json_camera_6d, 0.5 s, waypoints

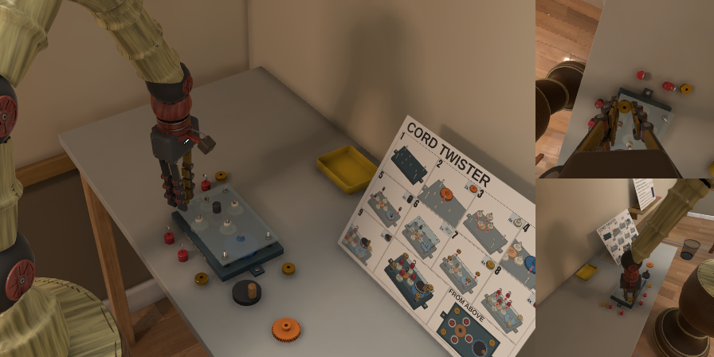R -176 34 1468, 1 76 65, 55 -55 64, 24. Base. Camera 1034, -1 -77 -64
{"arm": {"position": [-0.176, 0.034, 1.468], "rotation": [-0.838, -0.344, 0.424, 0.546, -0.546, 0.635], "gripper": 0.024}, "base": [0.000, 0.000, 0.000]}

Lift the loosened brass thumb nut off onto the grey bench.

{"arm": {"position": [-0.178, 0.027, 1.461], "rotation": [-0.687, -0.465, 0.558, 0.726, -0.448, 0.521], "gripper": 0.000}, "base": [0.000, 0.000, 0.000]}
